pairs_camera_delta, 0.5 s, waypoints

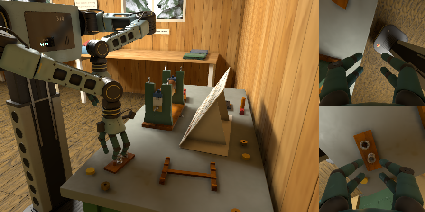R -153 155 763, 0 93 36, 69 26 -67, 34, tips 18 -25 131, 19 25 131, -19 25 131, -19 -24 131. L -241 -18 945, -1 93 36, -100 0 -1, 40, tips 18 28 131, 19 -28 131, -19 -28 131, -19 28 131. Base. Camera 481, 1 -93 -36

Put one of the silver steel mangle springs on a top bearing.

R: position x=-1 y=+21 z=+8 rotation rx=-0.2 ry=-0.3 rz=+0.7 grip=+1 thumb thumb_x=+0 thumb_y=+1 thumb_z=-1 index index_x=+0 index_y=+0 index_z=+0 middle middle_x=+0 middle_y=+1 middle_z=+0 ring ring_x=+0 ring_y=+0 ring_z=+0 | L: position x=+0 y=+0 z=+0 rotation rx=+0.0 ry=+0.0 rz=-0.1 grip=-1 thumb thumb_x=+0 thumb_y=-1 thumb_z=+0 index index_x=+0 index_y=+0 index_z=+0 middle middle_x=+0 middle_y=+0 middle_z=+0 ring ring_x=+0 ring_y=+0 ring_z=+0
